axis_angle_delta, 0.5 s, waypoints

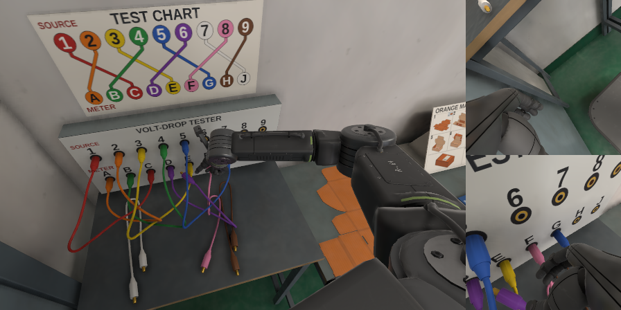R 559 -141 1036, 28 61 -74, 38 -78 -50, 29, tips 13 19 105, 20 60 105, 5 60 105, -8 34 55, -18 33 50. L 124 222 793, -34 6 -94, -94 4 34, 81, tips 13 10 103, 18 -89 104, 3 -90 105, -11 -90 102, -24 -88 86. Base. Head -26 47. Camera 123 -35 1574, 61 -30 -73, -43 -90 0

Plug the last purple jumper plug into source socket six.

right position: 2.0 4.2 -4.5; rotation: -0.84 -0.53 -0.13 8.7; gripper: 2.9; thumb: 0.0 0.0 0.0; middle: 0.1 0.1 0.0; little: 0.0 0.0 -0.1
left position: 0.0 0.0 0.0; thumb: 0.0 0.0 0.0
base: 0.0 0.0 0.0
